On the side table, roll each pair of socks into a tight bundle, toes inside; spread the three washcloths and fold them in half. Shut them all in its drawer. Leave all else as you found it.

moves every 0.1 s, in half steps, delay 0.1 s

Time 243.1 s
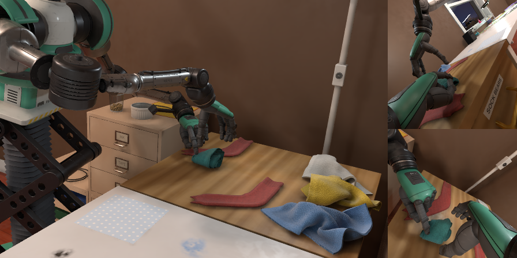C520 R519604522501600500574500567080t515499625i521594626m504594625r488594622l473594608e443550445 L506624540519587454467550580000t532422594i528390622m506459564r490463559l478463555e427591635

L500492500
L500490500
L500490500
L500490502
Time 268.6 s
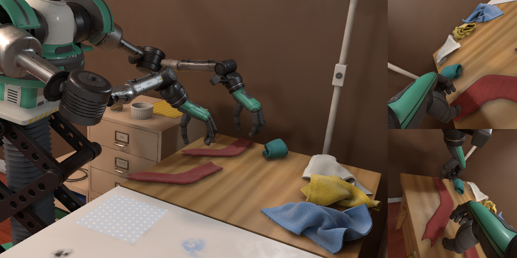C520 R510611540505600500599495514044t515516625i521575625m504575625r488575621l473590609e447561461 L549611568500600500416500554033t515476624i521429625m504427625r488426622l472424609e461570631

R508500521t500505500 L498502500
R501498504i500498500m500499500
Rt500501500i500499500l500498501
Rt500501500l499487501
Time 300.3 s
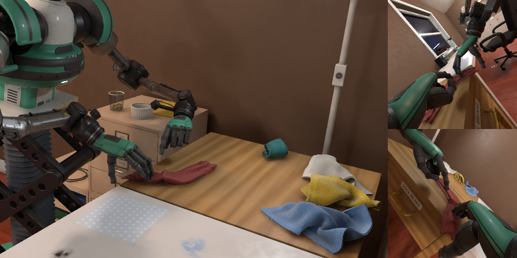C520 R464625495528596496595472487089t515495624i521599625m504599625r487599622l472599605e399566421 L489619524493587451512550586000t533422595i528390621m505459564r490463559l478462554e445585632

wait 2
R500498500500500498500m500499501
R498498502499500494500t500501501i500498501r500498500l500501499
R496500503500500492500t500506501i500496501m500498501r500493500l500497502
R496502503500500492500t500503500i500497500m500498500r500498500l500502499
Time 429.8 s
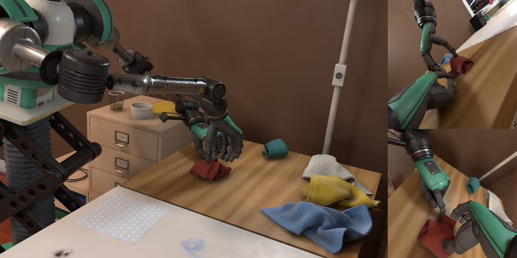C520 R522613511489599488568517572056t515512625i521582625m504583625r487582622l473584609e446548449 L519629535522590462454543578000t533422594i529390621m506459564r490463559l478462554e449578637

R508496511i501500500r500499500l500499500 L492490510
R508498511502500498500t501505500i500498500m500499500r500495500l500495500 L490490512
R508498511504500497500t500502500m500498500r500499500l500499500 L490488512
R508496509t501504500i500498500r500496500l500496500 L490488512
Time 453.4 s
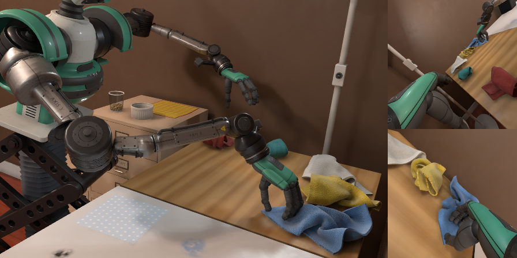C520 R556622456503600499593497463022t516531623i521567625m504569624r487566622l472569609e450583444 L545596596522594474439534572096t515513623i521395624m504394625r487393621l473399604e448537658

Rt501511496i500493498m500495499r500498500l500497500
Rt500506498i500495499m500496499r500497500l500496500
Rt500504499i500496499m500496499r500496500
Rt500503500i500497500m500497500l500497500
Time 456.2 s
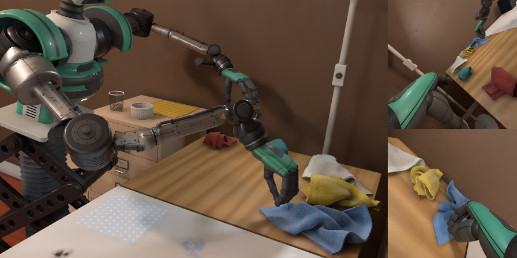C520 R555613456503600499593497463000t515544623i521557625m504555625r487551622l472553609e450581442 L545596596522594474439534572096t515513623i521395624m504394625r487393621l473399604e448537658

Ri500496500m500496500
Ri500495500
Rt501508497i500496498m500498499
Rt502515494i499493497m500497498
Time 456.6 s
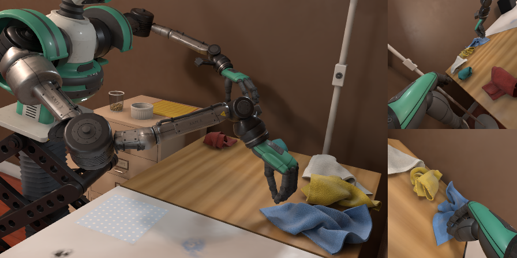C520 R555612456503600499593497463000t515542625i521554626m504551625r487550622l472552609e450580442 L545596596522594474439534572096t515513623i521395624m504394625r487393621l473399604e448537658

R500500500t501512496i499495498m500498499r500502500l500502500
R502504498t501504499i500497499m500500499
R504506497t500491501i500504500m500507501r500508500l500507500
R504506499500500502500i500505500m500504500r500506500
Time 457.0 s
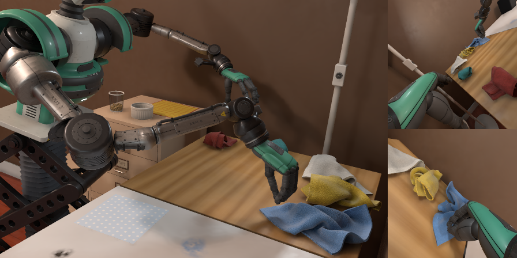C520 R555613456503600499593497463000t515544624i521554626m504552625r487552622l472554609e450580442 L545596596522594474439534572096t515513623i521395624m504394625r487393621l473399604e448537658

R504506499t500492501m500506501r500506500l500506500
R504506499m500503500r500502500l500502500
R504506497t500495500i500504500m500506500r500505500l500505500
R504504497500500502500m500504500r500503500l500503500
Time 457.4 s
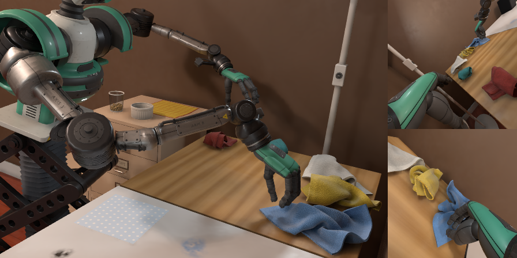C520 R556614456502600499593498463007t515536625i521559626m504558625r487559622l472561609e451580443 L545596596522594474439534572096t515513623i521395624m504394625r487393621l473399604e448537658

R504506497t500495500i500504500m500505500r500504500l500505500
R504506499t500498500i500502500m500502500r500501500l500502500
R504506497t501495500i500504500m500505500r500505500l500505500
R504504497t501497500i500503500m500502500r500503500l500502500
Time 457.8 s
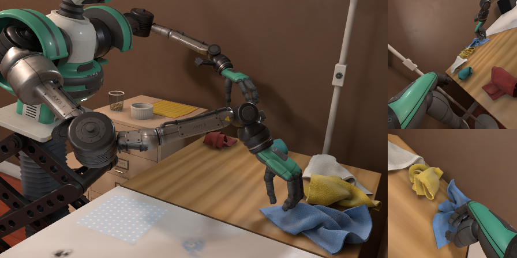C520 R557616455501600499593499463017t515531625i521563626m504563625r487563622l472566609e452580444 L545596596522594474439534572096t515513623i521395624m504394625r487393621l473399604e448537658

R504506497502500502500t500495500i500505500m500505500r500505500l500505500
R504506497t500491500i500509500m500509500r500509500l500509500
R502508500t500486500i500513500m500514500r500514500l500514500
R500510500t500488500i500511500l500511500
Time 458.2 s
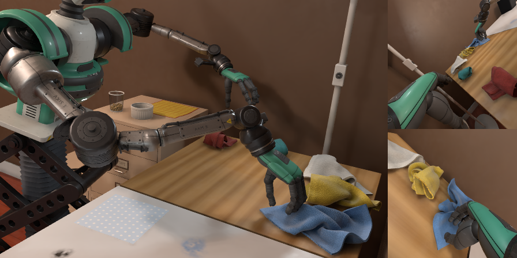C520 R558617455500600500593500463033t515523625i521571626m504571625r487572622l472574610e452580445 L545596596522594474439534572096t515513623i521395624m504394625r487393621l473399604e448537658

R500512500
R500514500
R500514500
R500510500500500502500i500501500
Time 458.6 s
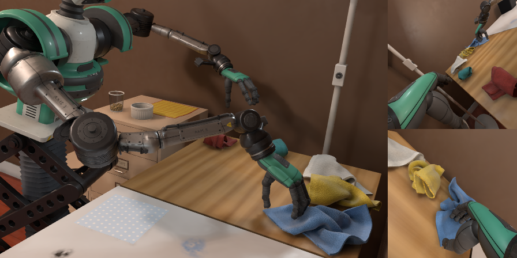C520 R558620455500600500593500463051t515514625i521580626m504580625r487580622l472582610e452581445 L545596596522594474439534572096t515513623i521395624m504394625r487393621l473399604e448537658

R498510500
R498514500501500504500
hold
Ri500501500
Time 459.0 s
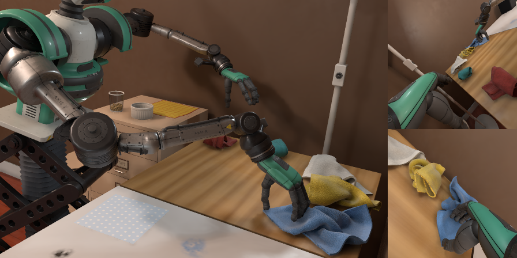C520 R558621455500600500593500463052t515513625i521580625m504580625r487580622l472582610e452581446 L545595596522594474439534572096t515513623i521395624m504394625r487393621l473399604e448537658

Rm501501500
hold
Ri501501500
Rt500502500i501500500r500497500l500497500
R500512498500500502500t501510499i500495500m500497500r500495500l500495500
Rt501518497i500491499m500495499
R498512498500500502500t501522496i500488499m500493499r500496500l500496500
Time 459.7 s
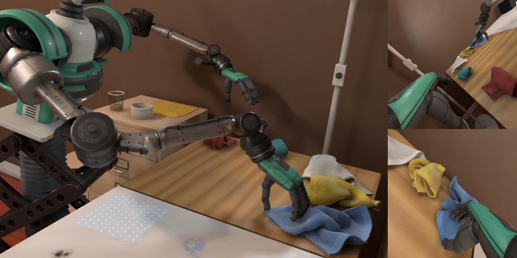C520 R558621455500600500593500463049t515516624i521579625m504580625r487578622l472579610e452581446 L545595596522594474439534572096t515513623i521395624m504394625r487393621l473399604e448537658

Rt501517496i500487499m500493499r500495500l500495500
R496508501500500500500t501511497i500490499m500493499r500494500l500494500
Rt500506499i500493499m500494500r500493500l501493500
R498504500498500500500t500502500m500495500r500494500l501494500
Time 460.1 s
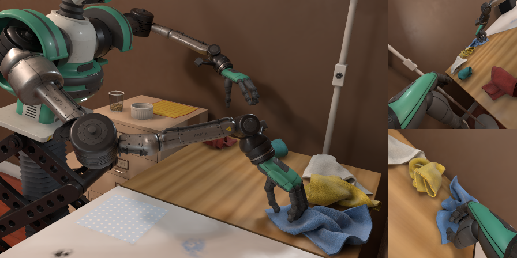C520 R558622455501600500593499463014t517539620i521565624m504570624r487571622l472572610e452582445 L545596596522594474439534572096t515513623i521395624m504394625r487393621l473399604e448537658

Rt500501501i500496500r500495500l500495500
R498504500500500500500t500500501m500497500r500496500l500496500
Rt499496502i500500501m500498501r500497500
R498504498500500500500t499494502r500497500l500497500
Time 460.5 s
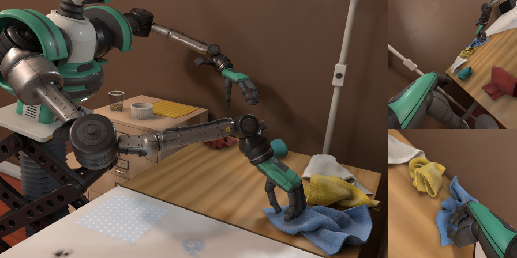C520 R558622455502600500593498462008t516540621i521561624m504565624r487564622l472566610e451582445 L545596596522594474439534572096t515513623i521395624m504394625r487393621l473399604e448537658

Rt499494502r500497500l500497500
Rt499495502i500502501r500497500
Rt500495502
hold
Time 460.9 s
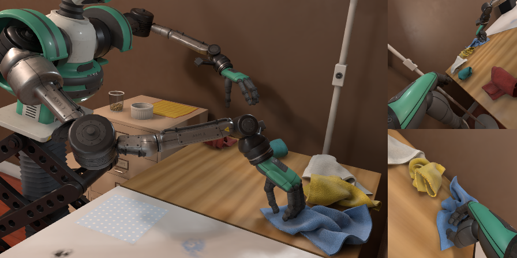C520 R558622455502600500593498462014t515535623i521562625m504565624r487560622l472563610e451582445 L545596596522594474439534572096t515513623i521395624m504394625r487393621l473399604e448537658

R498506500500500500500t500496501r500501500
Rt500496501m500501501r500504500l500504500
R498506500500500498500t500495501m499499501
Rt500498501m500501501r500500499l500500499
R498506500498500498500t500505499i500498500m500499500r500497500l500497500
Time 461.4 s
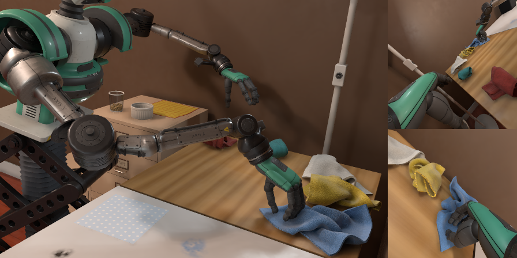C520 R558622455503600499593497462015t515534623i521563625m504565625r487563622l472566610e451582445 L545596596522594474439534572096t515513623i521395624m504394625r487393621l473399604e448537658

Rt501513496i500494498m500497498
R498506498500500498500t502519493i500491497m500495498r500498500l500498500
Ri500492498r500498500l500498500
R500502500500500498500t501507497
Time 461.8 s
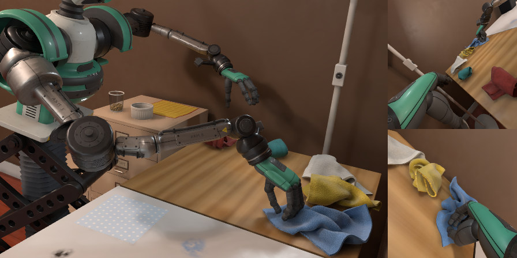C520 R558622455504600498593495463000t516545620i521558623m504562624r487560622l472563609e450583445 L545596596522594474439534572096t515513623i521395624m504394625r487393621l473399604e448537658

R498502500t501504499m500498500
R498504500498500498500t501505499i500494498m500498500r500498500l500498500
Rm500498500
Rt501506498i500493498m500498500r500498500l500498500
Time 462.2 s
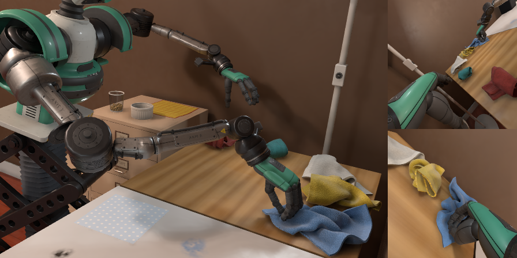C520 R558622455506600498592493463000t516548619i521557624m504559623r487559622l472561609e450583444 L545595596522594474439534572096t515513623i521395624m504394625r487393621l473399604e448537658

R500502500500500500500m500497500r500498500l500498500
Rt501507498
Rt501507497i499492497
Rt501508497r500498500l500499500
Ri499491497m500498499l500498500
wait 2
Rt502508496m500498500
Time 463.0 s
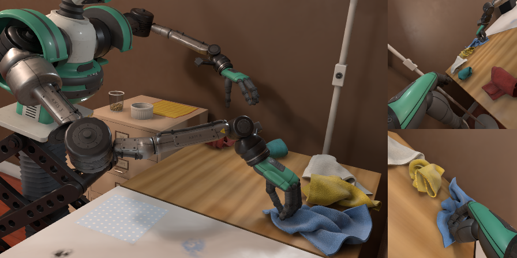C520 R558622455507600497592493463000t515549620i521557624m504556623r487554622l472556609e450583444 L545596596522594474439534572096t515513623i521395624m504394625r487393621l473399604e448537658

R498500498
R498494498
R500490498i499490497r500499500
R500486500
R500484500t502508497l500499500
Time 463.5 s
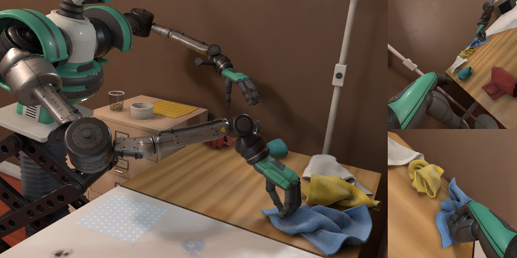C520 R557620455506600497592493462000t515549620i521557625m504555623r487554622l472556609e450583444 L545596596522594474439534572096t515513623i521395624m504394625r487393621l473399604e448537658

R500484500m500498499
R500488500t502509496
Rt500493504i500496500m500498502r500494500l500495500
R500498500t500494504r500497500
